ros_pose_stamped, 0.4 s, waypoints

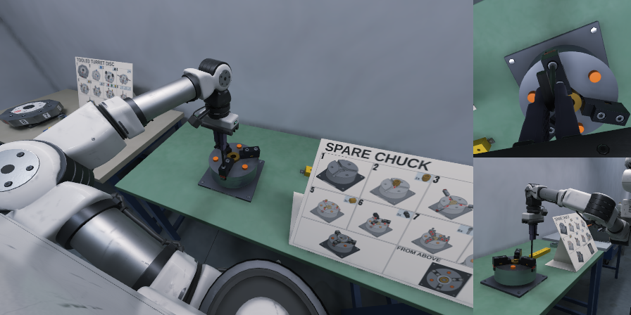R 619 227 265, 0 0 -100, 13 99 0, 8. Base. Camera 247 29 613, 67 25 -70, 35 -94 0
pose: {position: {x: 0.6191, y: 0.2270, z: 0.2648}, orientation: {x: -0.064, y: -0.998, z: -0.001, w: 0.002}}
gripper: {position: 0.0077}
base: {forward: 0.0000, left: 0.0000, turn_left: 0.000}

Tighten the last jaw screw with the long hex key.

pose: {position: {x: 0.6197, y: 0.2231, z: 0.2645}, orientation: {x: 0.408, y: -0.913, z: -0.002, w: 0.000}}
gripper: {position: 0.0000}
